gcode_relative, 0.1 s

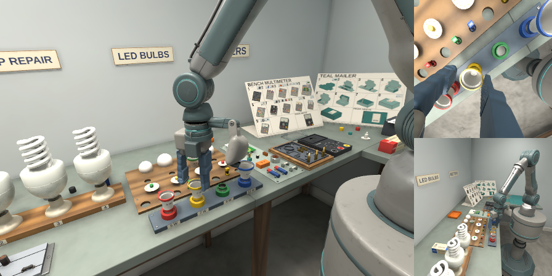R 365 307 75, -2 -1 -100, -82 -58 2, 52. Base. Camera -42 502 385, 82 -43 -37, -48 -87 -6

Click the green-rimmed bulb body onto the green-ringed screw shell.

G91 G1 X7.8 Y-2.9 Z15.8 A0.0 B0.0 C-0.5 S52.3
